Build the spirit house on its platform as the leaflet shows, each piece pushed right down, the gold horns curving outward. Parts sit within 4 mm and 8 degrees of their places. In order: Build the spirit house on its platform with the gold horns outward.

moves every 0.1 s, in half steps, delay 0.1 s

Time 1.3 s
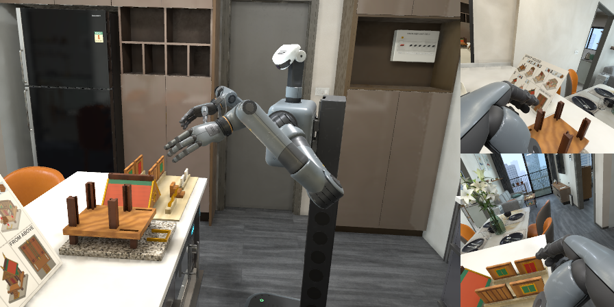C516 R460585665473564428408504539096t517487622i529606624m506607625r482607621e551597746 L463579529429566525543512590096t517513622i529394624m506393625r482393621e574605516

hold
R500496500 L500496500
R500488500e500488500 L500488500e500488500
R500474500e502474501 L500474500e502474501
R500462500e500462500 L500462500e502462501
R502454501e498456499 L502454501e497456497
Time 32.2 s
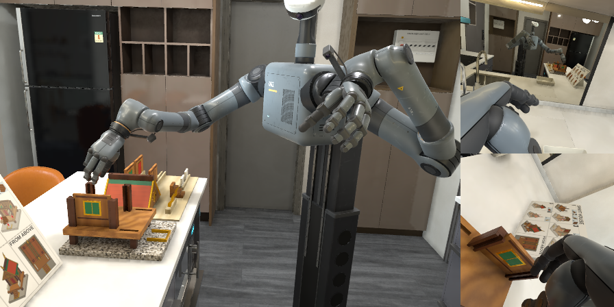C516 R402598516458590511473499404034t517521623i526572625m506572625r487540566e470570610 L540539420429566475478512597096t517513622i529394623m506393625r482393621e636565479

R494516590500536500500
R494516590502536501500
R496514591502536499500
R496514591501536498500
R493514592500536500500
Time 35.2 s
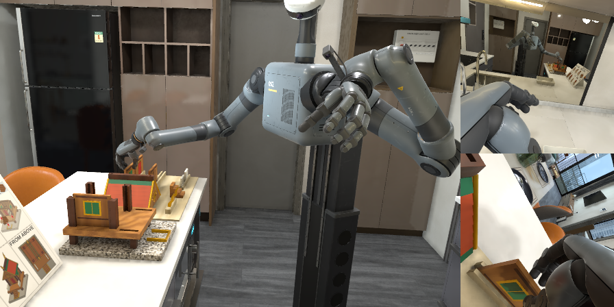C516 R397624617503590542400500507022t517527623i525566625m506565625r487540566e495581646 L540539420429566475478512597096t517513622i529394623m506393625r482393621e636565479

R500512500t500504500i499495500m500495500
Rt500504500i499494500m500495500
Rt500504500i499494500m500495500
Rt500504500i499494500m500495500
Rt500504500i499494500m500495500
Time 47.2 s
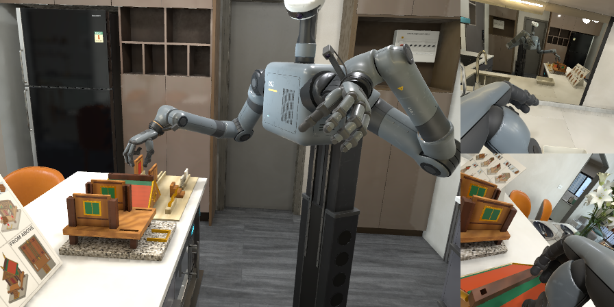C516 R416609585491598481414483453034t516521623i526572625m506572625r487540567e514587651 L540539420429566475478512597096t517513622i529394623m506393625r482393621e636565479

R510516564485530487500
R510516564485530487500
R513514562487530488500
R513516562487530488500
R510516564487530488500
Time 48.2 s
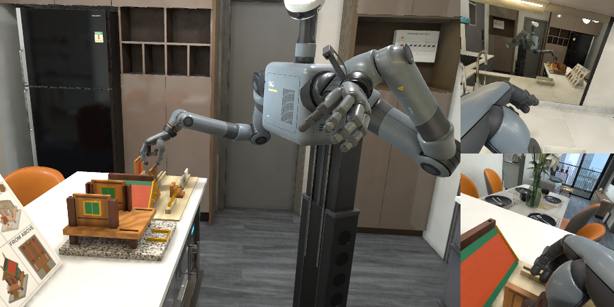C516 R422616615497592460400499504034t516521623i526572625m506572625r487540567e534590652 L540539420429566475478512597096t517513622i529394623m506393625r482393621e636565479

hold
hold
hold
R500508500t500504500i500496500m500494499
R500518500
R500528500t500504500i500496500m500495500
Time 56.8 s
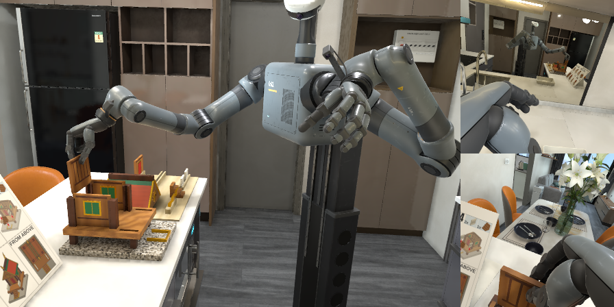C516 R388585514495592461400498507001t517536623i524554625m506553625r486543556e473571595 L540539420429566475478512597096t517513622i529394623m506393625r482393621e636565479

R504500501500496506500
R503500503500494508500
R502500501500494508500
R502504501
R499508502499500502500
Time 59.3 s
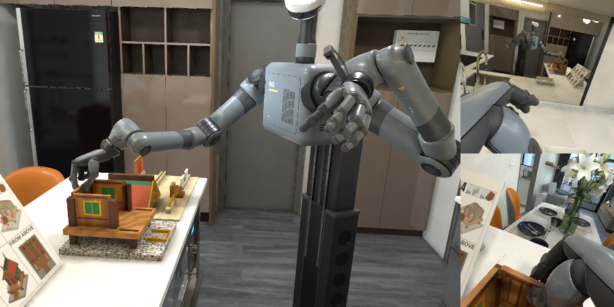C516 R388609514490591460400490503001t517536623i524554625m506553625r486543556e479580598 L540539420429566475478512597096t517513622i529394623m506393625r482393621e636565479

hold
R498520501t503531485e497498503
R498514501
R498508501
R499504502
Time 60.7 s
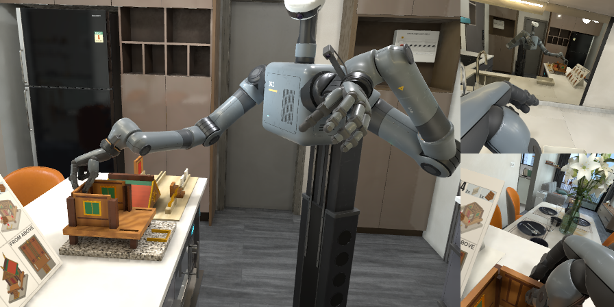C516 R388609514491591460400491503005t517534623i524556625m506555625r486543556e479579598 L540539420429566475478512597096t517513622i529394623m506393625r482393621e636565479

Rt500499499i500502499m500502499
Rt500495500i501507500m500507500r500499502
Rt500489500i501512500m500513500r500499505
Rt500487501i501513500m500514500r500499505
Rt500493501i501509500m500510500r500499505
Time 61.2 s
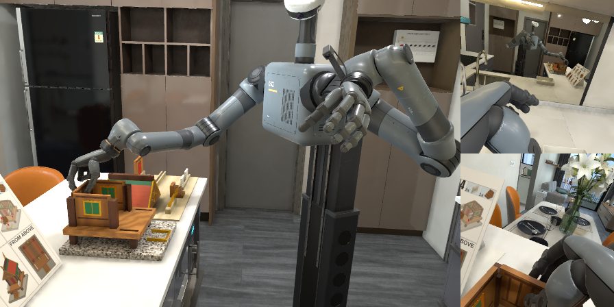C516 R388609514491592461400492503023t517526623i525566624m506565625r487542560e479579598 L540539420429566475478512597096t517513622i529394623m506393625r482393621e636565479

Rr500499505
Rr500499504
Rr500499503
hold
Rr500500502
hold
R500500500
R500492500r500500501
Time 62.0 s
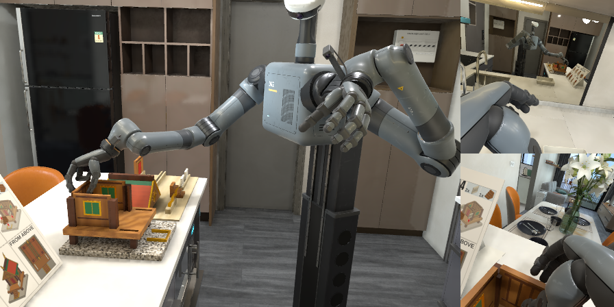C516 R388609514491592461400491503035t517521624i526572624m506572625r487540567e479579598 L540539420429566475478512597096t517513622i529394623m506393625r482393621e636565479

R499482502
R500464506
R501452517r500500499
R503452545
R507464573501500498500
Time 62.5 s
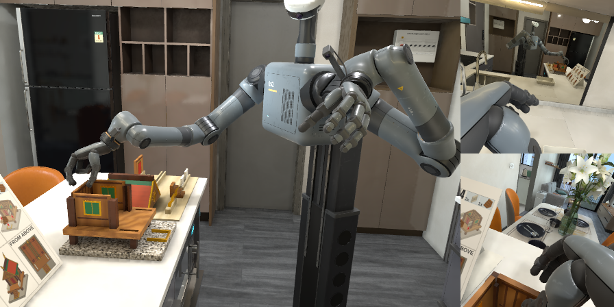C516 R388602516491591461400491503035t517521624i526572624m506572625r487540567e478579600 L540539420429566475478512597096t517513622i529394623m506393625r482393621e636565479

R507486594
R507506602499500498500e520516579
R506516604
R506516604501500498500
R509516603501502496500
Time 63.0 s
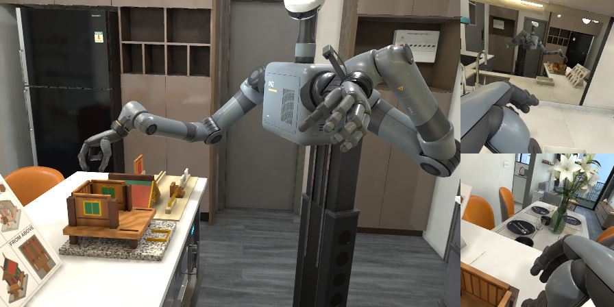C516 R390599540492591460400493503035t517521624i526572625m506572625r487540567e483583619 L540539420429566475478512597096t517513622i529394623m506393625r482393621e636565479

R509516601
R507516600
R507516602499500498500
R506516604e536492567
R508518605501502498500
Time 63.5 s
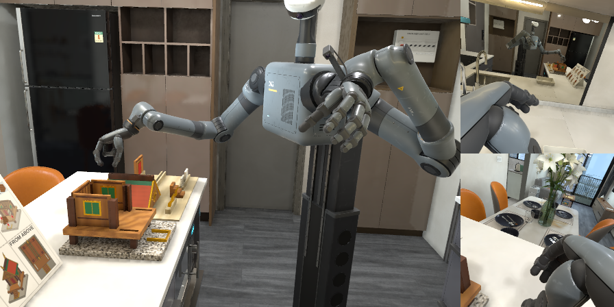C516 R393604568494591460400495504035t517521624i526572625m506572625r487540567e493585637 L540539420429566475478512597096t517513622i529394623m506393625r482393621e636565479

R509516603501502498500
R507516600
R507516602501500498500
R509516603
R509516603501502498500
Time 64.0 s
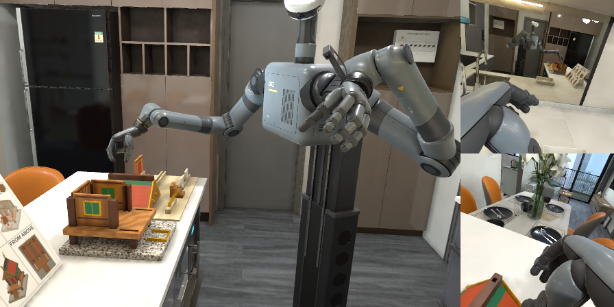C516 R395608597495592460400496505035t517521624i526572625m506572625r487540567e503581652 L540539420429566475478512597096t517513622i529394623m506393625r482393621e636565479

R507516602
R507516602499500498500
R509516603
R509516603501502498500
R507516600501502498500
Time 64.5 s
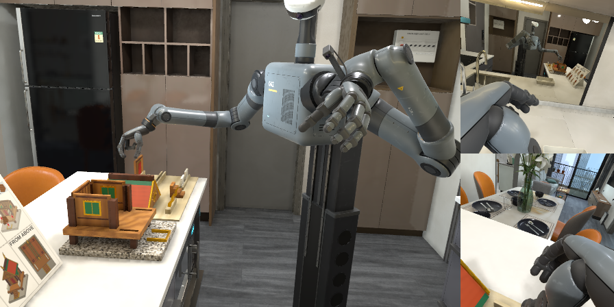C516 R397612625496591459400498505035t517521624i526572625m506572625r487540567e512576662 L540539420429566475478512597096t517513622i529394623m506393625r482393621e636565479

R506516592
R505512579501500498500
R504508556
R502506534501502498500
R502502515
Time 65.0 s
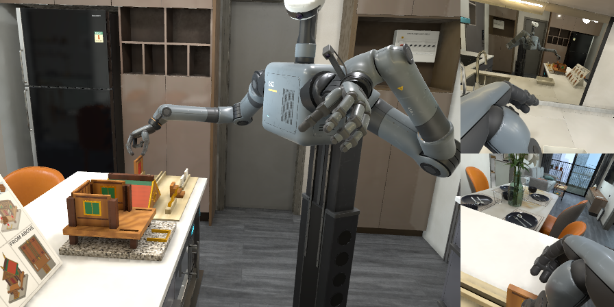C516 R399616648497591459400499506035t517521624i526572625m506572625r487540567e515572667 L540539420429566475478512597096t517513622i529394623m506393625r482393621e636565479

R501500504
hold
hold
R500508500t500506500i500496500m500495500
R500520500
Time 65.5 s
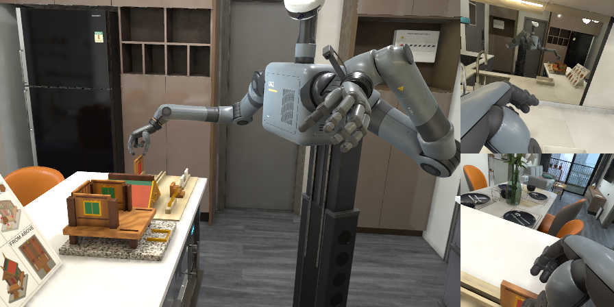C516 R399616650497591460400500507034t517521624i526572625m506572625r487540567e515571667 L540539420429566475478512597096t517513622i529394623m506393625r482393621e636565479

R500530500t500506500i500495500m500495500
R500536500t500505500i500496500m500495500
R501534502t500504500i500496500m500495500
R501524502500502500500t500505500i500495500m500495500
R502512501t500505500i500495500m500495500
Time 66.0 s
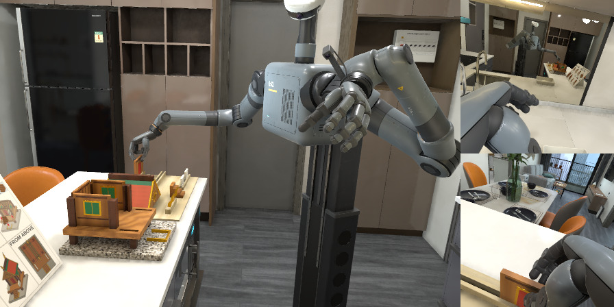C516 R399625650497591460400500507018t517530624i525565625m506563625r487540567e515574665 L540539420429566475478512597096t517513622i529394623m506393625r482393621e636565479

Rt500505500i500495500m500495500
Rt500505500i500495500m500495500
R500500500t500505500i500495500m500494500
Rt500502500i500495500m500499500
Rt500500499m500500499
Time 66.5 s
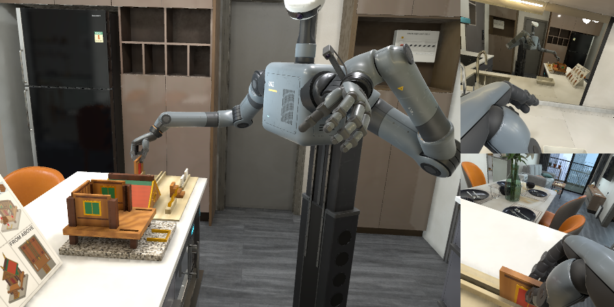C516 R399625650497591460400500508005t517535624i524557625m506557626r487540567e515574665 L540539420429566475478512597096t517513622i529394623m506393625r482393621e636565479

Rt501516494i500494497m500492496r500500499
Rt503529488i499489495m500486493r500500497
Rt505537482i499484492m500482491
Ri499483492r500500497
Rm500482490r500500497
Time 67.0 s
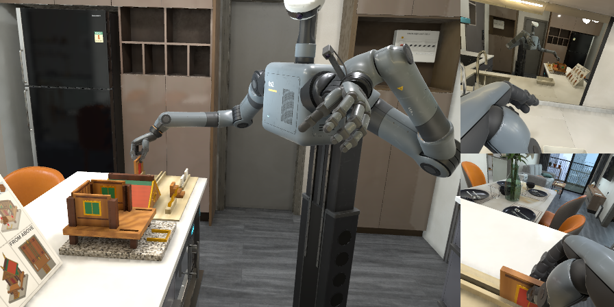C516 R399626650497591460400500508002t516538623i524556624m506556625r487540564e515574665 L540539420429566475478512597096t517513622i529394623m506393625r482393621e636565479

Rr500500497
Rr500500497
hold
Rt506534482r500501497
R502498501
hold
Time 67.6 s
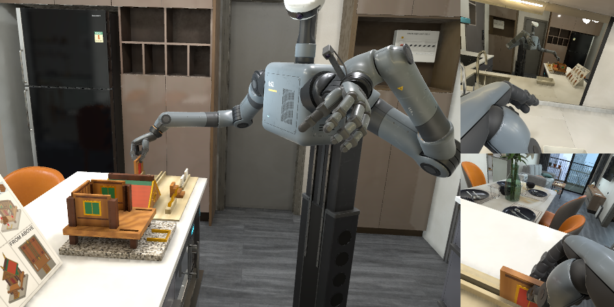C516 R399626650497591460400500508002t516538623i524556624m506556625r487541559e515574665 L540539420429566475478512597096t517513622i529394623m506393625r482393621e636565479

Rr500501499
hold
hold
R500486500
R500470500
R501450498
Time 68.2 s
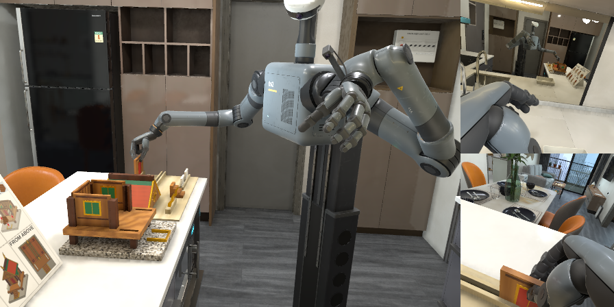C516 R399624650497591460400500508002t516538623i524556624m506556625r487542557e515574665 L540539420429566475478512597096t517513622i529394623m506393625r482393621e636565479

R502434492e504474520
R506422475
R507414456
R511426430
R512446412
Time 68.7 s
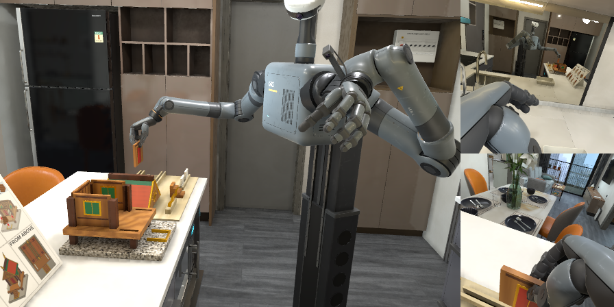C516 R401604643496592460400500508002t516538623i524557624m506556625r487542557e516569669 L540539420429566475478512597096t517513622i529394623m506393625r482393621e636565479

R514464400
R515474396
R515478396
R515478396
R515478394
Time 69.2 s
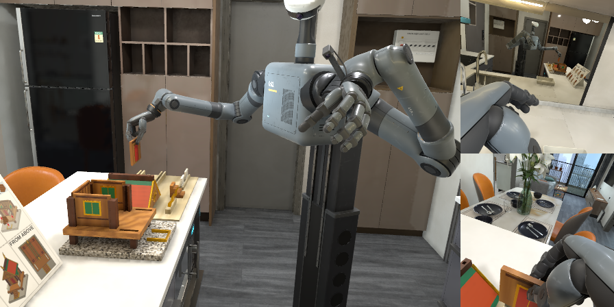C516 R404596615497592460400500508002t516538623i524557624m506556625r487542557e514570668 L540539420429566475478512597096t517513622i529394623m506393625r482393621e636565479

R515478394
R515478396
R515478396500498500500
R515478396t507533483i499482492r500501499
R515476394
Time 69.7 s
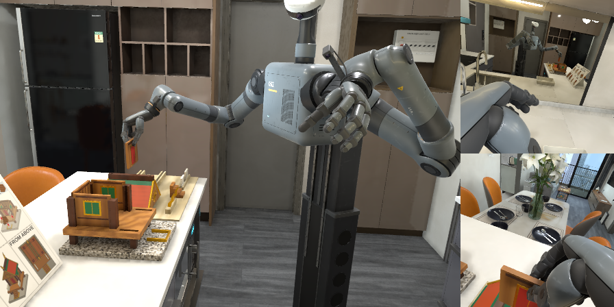C516 R409590587497592460400500507002t516538623i524557624m506556625r487542557e504574660 L540539420429566475478512597096t517513622i529394623m506393625r482393621e636565479

R517478396
R517478396
R515478394
R515478396
R515478396
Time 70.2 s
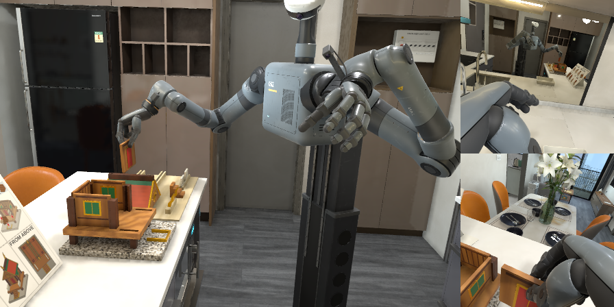C516 R413584558497592460400500507002t517538623i524557625m506556625r486543556e489577645 L540539420429566475477512597096t517513622i529394623m506393625r482393621e636565479

R515478396
R517478396e456490424
R517478394
R517478396
R516486400
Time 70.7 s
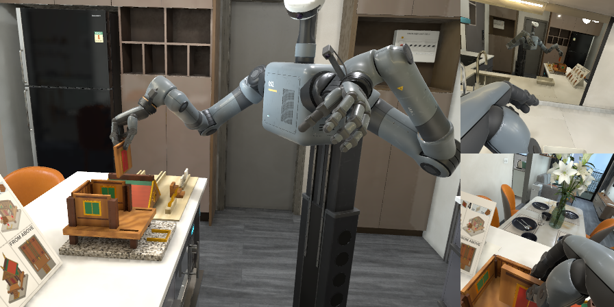C516 R417578529497592460400500507002t517538623i524557625m506556625r486543556e477575624 L540539420429566475478512597096t517513622i529394623m506393625r482393621e636565479

R513512416498498501500
R510538440
R505544470
R500534492
R500518500
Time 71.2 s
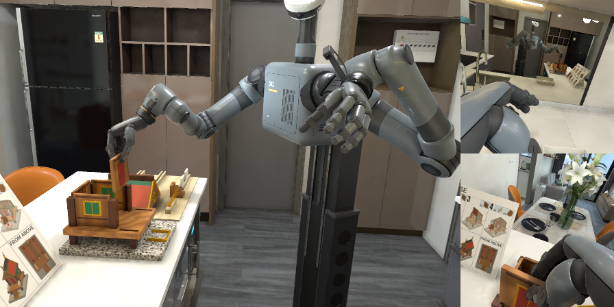C516 R419584512497591460400499506002t517538623i524557625m506556625r486543556e475575609 L540539420429566475478512597096t517513622i529394623m506393625r482393621e636565479

hold
R500500500
hold
hold
R499500502501500502500
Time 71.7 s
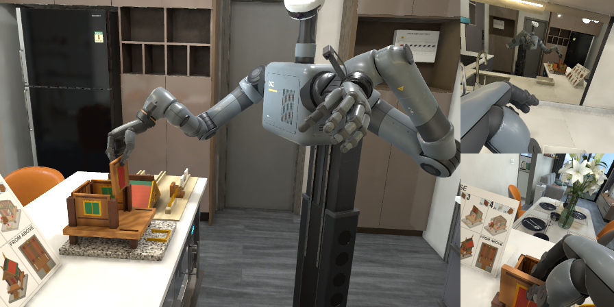C516 R419585512497591459400499506002t517538623i524557625m506556625r486543556e475576609 L540539420429566475478512597096t517513622i529394623m506393625r482393621e636565479

R499502502503496505500
R499502502502494507500e497494511
R498504501500496506500t505533484
R498504499
R500508500500498500500
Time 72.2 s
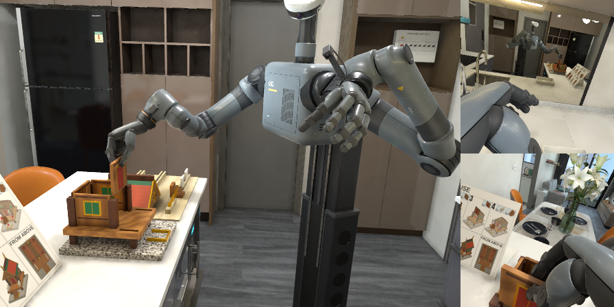C516 R419586512494592460400495503002t517538623i524557625m506556625r486543556e475576611 L540539420429566475478512597096t517513622i529394623m506393625r482393621e636564479

R500510500
R499510502
R501510502
R502510501
hold
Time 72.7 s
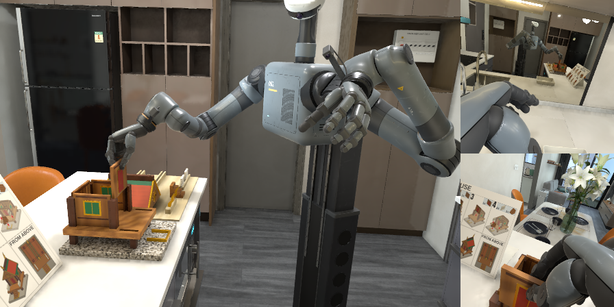C516 R419588512494591460400494502002t517538623i524557625m506556625r486543556e476577612 L540539420429566475478512597096t517513622i529394623m506393625r482393621e636564479

hold
hold
R498518501
R499530502
R499544502
R498556499
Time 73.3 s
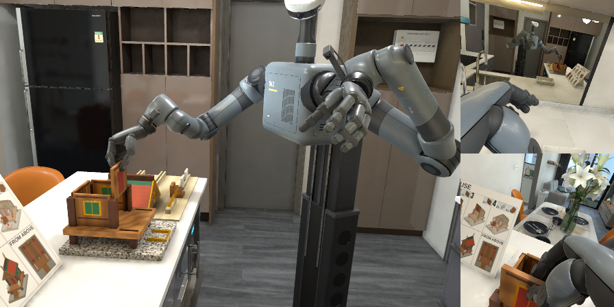C516 R419590512494591460400494502002t517538623i524557624m506556624r486543556e477577612 L540539420429566475478512597096t517513622i529394623m506393625r482393621e636564479

R498562501
R498562501
R498560501e511512505
R499558502501502498500e509510505
R499550502
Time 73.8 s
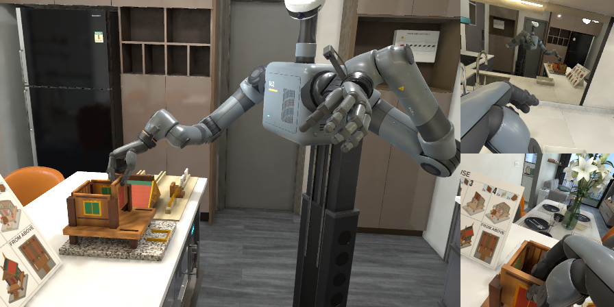C516 R419602512494591460400494502002t517538623i524557624m506556624r486543556e480581613 L540539420429566475478512597096t517513622i529394623m506393625r482393621e636565479

R499542502
R499536502
R498532501
R499526502
R498524501
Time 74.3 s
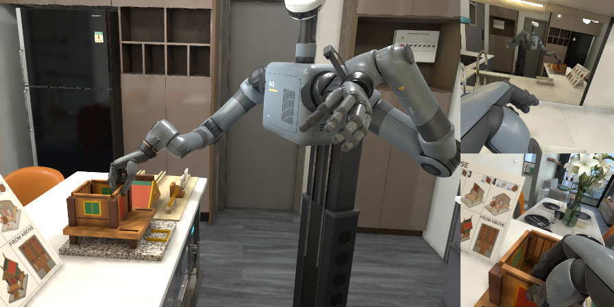C516 R419609512493591459400494503001t517538623i524557624m506555624r486543556e482583614 L541539420429566475478512597096t517513622i529394623m506393625r482393621e636565479

R498520501t504532484i498481491
R498514501
R498508501
R498502501
hold
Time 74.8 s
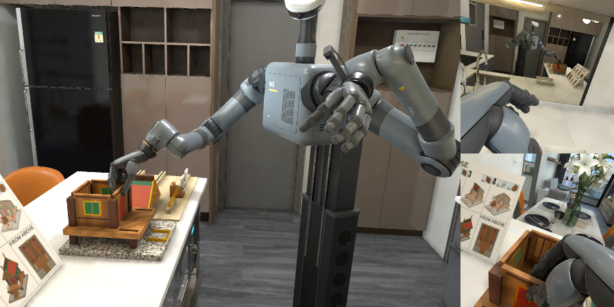C516 R419609512494591460400494503001t517538623i524557624m506555624r486543556e481583614 L540539420429566475478512597096t517513622i529394623m506393625r482393621e636565479

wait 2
Rt502518493i499490496m500491495
Rt500499500i500499500m500499500
Ri500501500m500501500
Rt500499500i500502500m500502500
Rt500499500i500502500m500502500
